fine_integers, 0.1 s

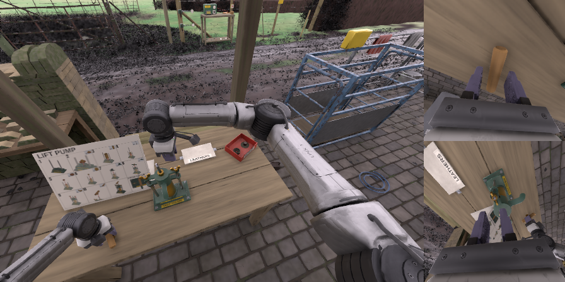R 564 -158 1084, -1 -1 -100, -78 63 0, 22. L 597 189 809, -1 0 -100, 1 -100 0, 43. Base. Camera 219 -53 1516, 50 -45 -74, -66 -75 0
56425,-15824,108404,13540,-28260,72,2248,59724,18904,80931,31396,217,-127,4333,0,0,0

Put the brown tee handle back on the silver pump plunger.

56404,-15850,108429,13541,-28262,68,2248,59812,18893,79056,31391,215,-73,4334,4,6,0
